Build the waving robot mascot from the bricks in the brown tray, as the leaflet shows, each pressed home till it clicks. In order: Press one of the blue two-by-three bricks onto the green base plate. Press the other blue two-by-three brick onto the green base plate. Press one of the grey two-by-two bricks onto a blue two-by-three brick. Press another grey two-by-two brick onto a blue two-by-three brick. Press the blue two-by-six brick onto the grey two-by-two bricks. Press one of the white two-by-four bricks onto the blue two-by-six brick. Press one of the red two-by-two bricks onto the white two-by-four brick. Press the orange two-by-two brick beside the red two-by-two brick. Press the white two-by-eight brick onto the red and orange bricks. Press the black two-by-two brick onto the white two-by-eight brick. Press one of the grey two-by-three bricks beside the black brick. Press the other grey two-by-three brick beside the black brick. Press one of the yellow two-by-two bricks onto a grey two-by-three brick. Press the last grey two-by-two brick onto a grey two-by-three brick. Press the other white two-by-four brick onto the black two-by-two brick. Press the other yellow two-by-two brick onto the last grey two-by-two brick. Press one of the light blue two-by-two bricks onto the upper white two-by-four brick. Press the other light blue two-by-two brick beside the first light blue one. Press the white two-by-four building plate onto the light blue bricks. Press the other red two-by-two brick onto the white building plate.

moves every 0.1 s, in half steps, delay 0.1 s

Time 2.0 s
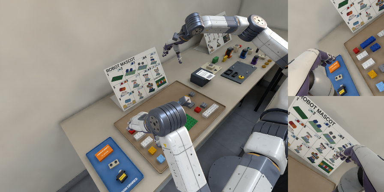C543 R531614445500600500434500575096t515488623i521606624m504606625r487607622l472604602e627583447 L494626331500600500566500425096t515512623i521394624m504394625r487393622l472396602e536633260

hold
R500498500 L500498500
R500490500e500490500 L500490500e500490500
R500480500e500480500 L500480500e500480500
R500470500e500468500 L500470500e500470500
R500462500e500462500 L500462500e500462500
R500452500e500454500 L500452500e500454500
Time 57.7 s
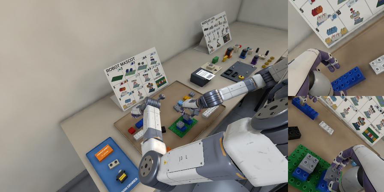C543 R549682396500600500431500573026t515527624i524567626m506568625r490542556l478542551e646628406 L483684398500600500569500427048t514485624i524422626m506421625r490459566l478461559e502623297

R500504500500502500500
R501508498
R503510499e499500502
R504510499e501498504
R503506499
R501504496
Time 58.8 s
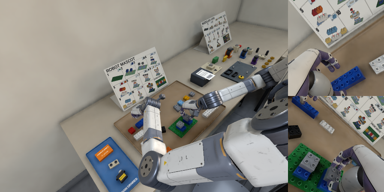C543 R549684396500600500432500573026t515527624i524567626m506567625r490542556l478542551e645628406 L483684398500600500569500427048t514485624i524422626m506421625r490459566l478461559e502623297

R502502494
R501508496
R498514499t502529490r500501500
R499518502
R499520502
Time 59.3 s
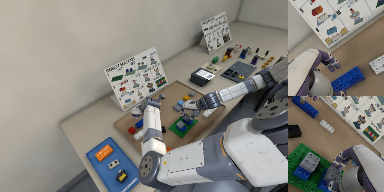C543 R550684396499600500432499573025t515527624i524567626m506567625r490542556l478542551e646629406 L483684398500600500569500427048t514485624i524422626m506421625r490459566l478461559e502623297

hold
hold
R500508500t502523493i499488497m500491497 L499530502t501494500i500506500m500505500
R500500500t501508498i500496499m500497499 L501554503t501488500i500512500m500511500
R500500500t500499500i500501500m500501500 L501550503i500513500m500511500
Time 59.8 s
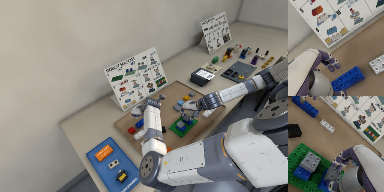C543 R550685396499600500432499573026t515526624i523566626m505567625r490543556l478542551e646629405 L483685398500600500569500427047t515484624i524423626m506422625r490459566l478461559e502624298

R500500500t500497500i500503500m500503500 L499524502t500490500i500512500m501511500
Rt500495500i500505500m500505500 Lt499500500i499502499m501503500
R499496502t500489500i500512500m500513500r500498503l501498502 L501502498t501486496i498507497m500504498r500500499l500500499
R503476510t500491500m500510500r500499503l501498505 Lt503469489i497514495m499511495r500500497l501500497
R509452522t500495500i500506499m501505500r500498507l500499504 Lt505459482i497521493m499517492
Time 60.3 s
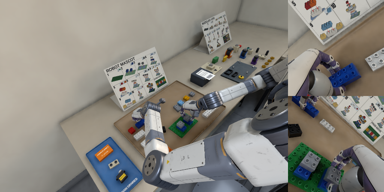C543 R550684396500600500432500573038t515520624i524573626m506573625r490543557l478541551e646629406 L484691398500600500569500427028t515476624i524434625m507433625r490459566l478461559e504625299

R528434548500502500500r500500504l500499503e532464541 Lr500500497
R547430578t500501500i500499500r500500504e553446555 L502496501t505460482i497523492m499520492r500500497l501499497
R558438601r500500502l500500502e569434558 L513482498e493494495
R565452610r500500502l500500502e578430551 L530464498m499520491r500500497
R566462612500502500500r500500502e578426542 L561450494m499519491r500499497l500500498
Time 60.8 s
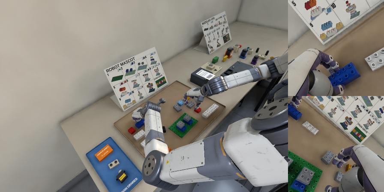C543 R558670410500600500433500574048t515515624i524578625m506578625r490541563l478539556e655619415 L484691398500600500569500427025t515474624i523434626m506433625r490459561l479460555e504625298

R568468613l501500502e577422535 L593448488
R566474612r500499501 L611454486
R568478615r500499501 L617462486r500499498l500499498
R562484607498502499500l500500501 L619468487
R553488591 L619474487e538524507
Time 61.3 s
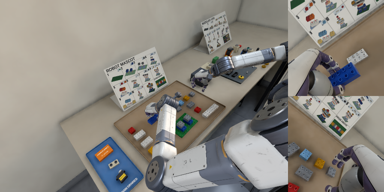C543 R575662438500600500433500575048t515515624i524578626m507578625r490540566l479539559e674601423 L506679395500600500569501427025t515474624i522434626m505434625r490458558l479460553e507628295

R537496568 L619480487r499499499l500499499e542524513
R528502548 L619484487e548524515
R515504524 L611494486e550524514
L595504489
L564518493
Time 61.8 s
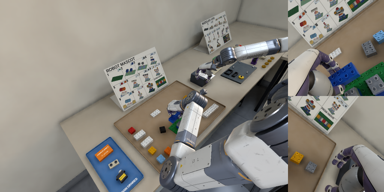C543 R584661453500600499434500575048t515515624i524578626m507578625r490540566l478539560e680592424 L535674392500600500569501427025t515474624i522434626m505434625r490457556l478459551e518634297

L537524496
L513518498
hold
hold
hold
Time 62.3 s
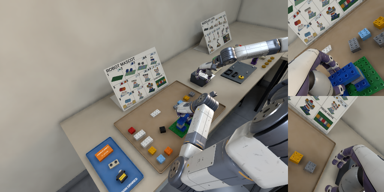C543 R584661453500600500434500575048t515515624i524578626m507578625r490540566l478539560e681592424 L544678390500600500569500427025t515474624i522434626m505434625r489457556l478459551e524636297

L500506500500502500500
L500512500
L498514499500502500500t504460482
L498510499
L497506503
L498506506
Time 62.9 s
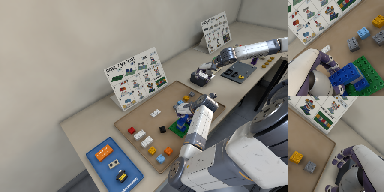C543 R584661453500600500434500575048t515515624i524578626m507578625r490540566l478539560e681592424 L544679390500600500568500426025t515474624i522434625m505434625r489457556l478459551e524637297

L501504503
L503504497
L500504494
L496504494
L496504499
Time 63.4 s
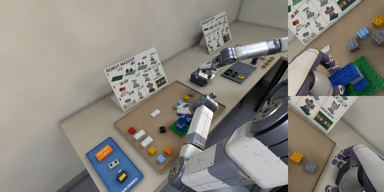C543 R584662453500600500434500575048t515515624i524578626m507578625r490540566l478539560e681592424 L544680391500600500568501426025t515474624i522434625m505434624r489457556l478459551e524637297

L497504503
L499508504
L500514500
L501522496
L501528496
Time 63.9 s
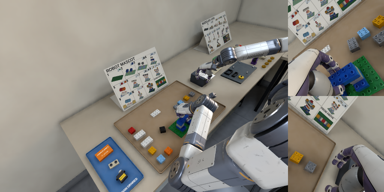C543 R584661453500600500434500575048t515515624i524578626m507578625r490540566l478539560e680592424 L544680391500600501568501426025t515474624i522434625m505434624r489457556l478459551e524637297

L501530496
L501530498
hold
hold
hold
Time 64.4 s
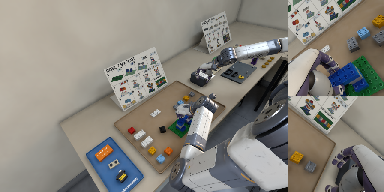C543 R584661453500600500434500575048t515515624i524578626m507578625r490540566l478539560e680592424 L544681391500600502568502427025t514474624i522434625m505434624r489457556l478459551e525637297

L501514496t504468488i499517494m500514494
L501504496t501489498i500506499m500505499e494498500
L501500498t500501500i500499500m500499500
L501500498t500503500i499497500m500498500
Lt500505500i499495500m500496500
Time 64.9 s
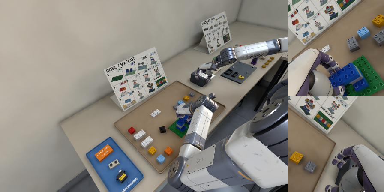C543 R584662454500600499434500575048t515515624i524578626m507578625r490540566l478539560e681592424 L544680391500600500568500426028t514476624i522433626m505432625r489457556l478459551e524637297

L501496496t500506500i500493500m500493500r500501502l500501504
L493478495t500504500i501496500m501492500r500502506l500501503
L478458490t500501500i502498500m501497501r500501504l501502506
L445452474m501501501l501501503
L413458457r501502503l500500503e438476448
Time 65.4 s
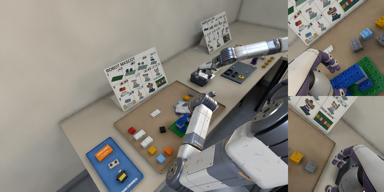C543 R584661454500600500434500575048t515515624i524578626m507578625r490540566l478539560e681592424 L541675389500600500568500426040t514481624i523426626m506425625r490459561l478460555e522636296

L394476446t501499500r501502504l500500502e428468432
L387492441e432462423
L389506442r500500502l501500502e441460420
L389514442r499499502l501500502e447456422
L390522444e454456426
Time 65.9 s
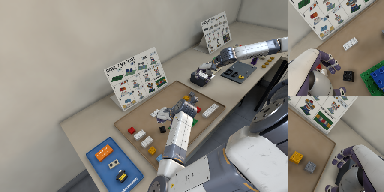C543 R584661453500600500434500575048t515515624i524578626m507578625r490540566l478539560e681592424 L515672376500600500568500426038t515480624i524426626m506427626r490461565l479460559e507628280

L392530445500498500500e461456431
L403538451
L422542458
L448542473
R500500500 L473534486500500500500
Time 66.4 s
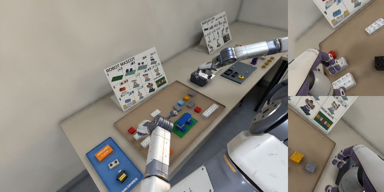C543 R584661453500600500434500575048t515515624i524578626m507578625r490540566l478539560e681592424 L492680364500600500568500427038t515480624i524426626m506427626r490460566l479460560e498619265

L489522494
hold
hold
hold
L499518502
L499534504
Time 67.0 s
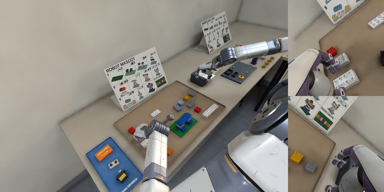C543 R584661453500600500434500575048t515515624i524578626m507578625r490540566l478539560e680592424 L489684363500600500568500427038t515480624i524426626m506427626r490460566l479460560e498618263

L499540504
L499530502
L500518500
hold
hold
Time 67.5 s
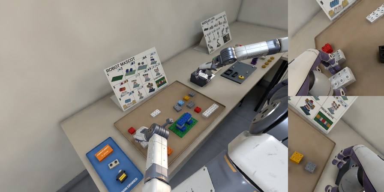C543 R584661453500600500434500575048t515515624i524578626m507578625r490540566l478539560e680592424 L489691363500600500568500427038t515480624i524426626m506427626r490460566l479460560e500621265

hold
L500502500t500489500i500513500m500512500
hold
L500502500t500489500i500507499m500506499
Lt501492498i499505498m500504498
L500502500t502475492i498512496m499511495r500500497l500500498
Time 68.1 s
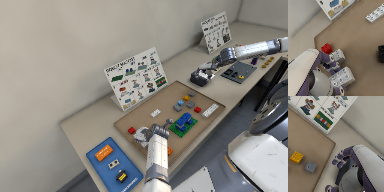C543 R584661453500600500434500575048t515515624i524578626m507578625r490540566l478539560e680592424 L489691364500600500568500427028t515477625i524434626m506434627r490460566l479460560e500621265

Lt504462483i497520493m499519491
L499492502t505458481i497522492m499521490l501500497
L502480501t505458480i497524491m499523489r500500497
L511464506t505459481l501499498
L525454513r500500497l500500498
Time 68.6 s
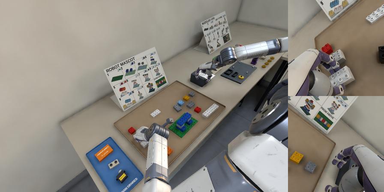C543 R584662453500600500434500575048t515515624i524578626m507578625r490540566l478539560e680592424 L489690364500600500568500427025t515474624i524434626m506433626r490460563l479460557e500621265

L553448529t505460482m499522490r500500497l500500498e501506522
L580446543t505461482i496522492m500521490l500500498e511520540
L598450552t505462483i496521492m500520491r500499497l500499498e523532555
L604456554t504463485i496520493m500519492l500499498e532538564
L604464554t504464485r500499498l500499498
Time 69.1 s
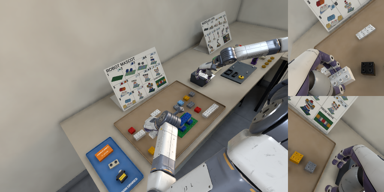C543 R584662453500600500434500575048t515515624i524578626m507578625r490540566l478539560e680592424 L504678371500600500568500427025t515474624i525435626m508434626r490460559l478460554e502624271

L606468554t504465485i496519493m498518492r500499498l500499498
L608474555t504465486
L606478554r500499499e554530581
L598490552t505464485r500498499e554522576
L584500544i498520493m499519492e550516562
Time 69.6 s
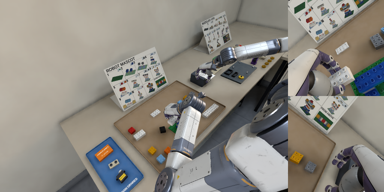C543 R584661453500600500434500575048t515515624i524578626m507578625r490540566l478539560e680592424 L530670384500600500568500427025t515474624i523434626m506434626r490459556l478458551e514633289

L560514529e540512537
L535520516
L513518505
hold
hold
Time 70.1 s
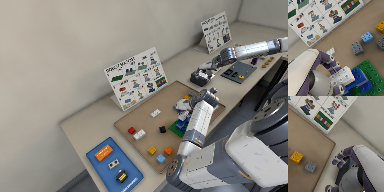C543 R584661453500600500434500575048t515515624i524578626m507578625r490540566l478539560e680592424 L543672391500600500568500427025t515474624i525434626m506434626r490457556l478458551e523636299

hold
L500506500
L500510500500498500500
L500512500
L502510501
